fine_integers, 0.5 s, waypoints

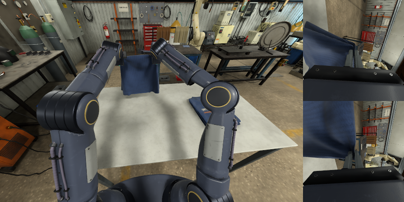R 741 -96 1232, 90 0 -43, 43 1 90, 7. L 741 115 1231, 90 0 -44, 44 0 90, 4. Base. Camera 57 -9 1468, 73 -7 -68, -10 -99 0
74136,-9557,123209,15205,15370,9640,685,74058,11496,123068,15311,15372,9619,415,0,0,0

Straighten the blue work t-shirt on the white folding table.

75717,-9674,123200,15003,15167,9903,786,75683,11379,123115,15084,15226,9817,128,0,-13,1
